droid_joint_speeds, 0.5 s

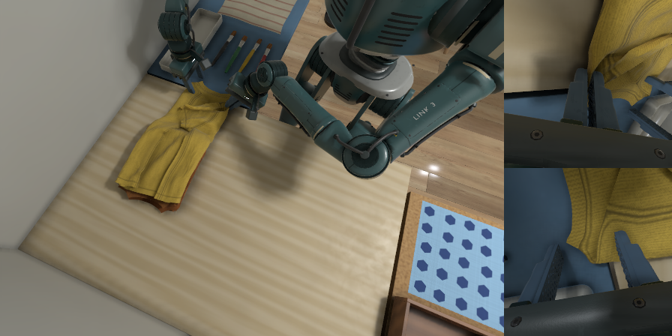R joints 43 80 -68 116 -104 73 -72, 327 -371 19, -7 3 -100, 95 30 -5, 54. L joints 59 -6 -99 94 -146 62 -43, 314 -227 20, 26 -51 -82, 37 -73 58, 4. Torso joints 399. Base. Camera 631 146 684, -29 -25 -93, -68 74 1

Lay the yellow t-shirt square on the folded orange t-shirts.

[0.01, 0.01, 0.01, -0.03, 0.02, 0.00, -0.04, 0.51, 0.00, 0.00, 0.00, 0.00, 0.00, 0.00, 0.00, 0.95, 0.000, 0.000, 0.000, 0.000]
